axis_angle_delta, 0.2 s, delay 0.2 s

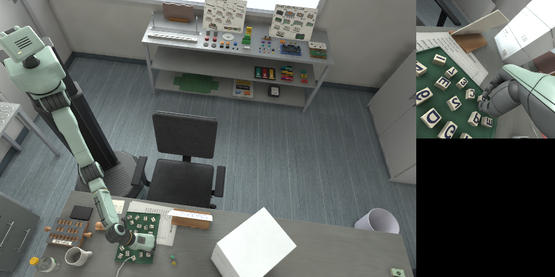R 818 41 27, 15 -10 -98, 56 83 0, 1, tips 19 42 148, 22 71 150, 8 53 84, -13 49 74. Base. Camera 1165 103 1500, -43 35 -84, 57 82 5

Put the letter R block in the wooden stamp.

position: -0.6 -0.7 2.5; rotation: 0.00 0.00 -1.00 5.9; gripper: 0.0; thumb: 0.1 1.3 -0.4; index: 0.2 -1.1 -0.4; middle: 0.0 0.0 -0.6; ring: 0.0 0.1 -0.5
base: 0.0 0.0 0.0
